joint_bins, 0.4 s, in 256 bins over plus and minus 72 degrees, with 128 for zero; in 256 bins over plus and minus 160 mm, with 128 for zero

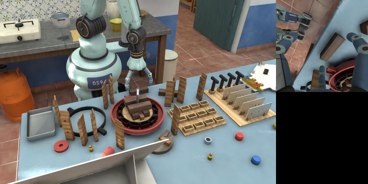R joints -32 14 143 -13 17 44, 234 159 53, 0 0 -100, 100 0 0, 130, tips 0 -73 147, 63 36 147, -63 36 147. Torso joints 280. Base. Camera 1129 -180 687, -75 29 -59, 36 93 1

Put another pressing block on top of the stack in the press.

128 131 128 126 125 130 232 128 128 128 128 128 128 128 128 128 128 128 128 128
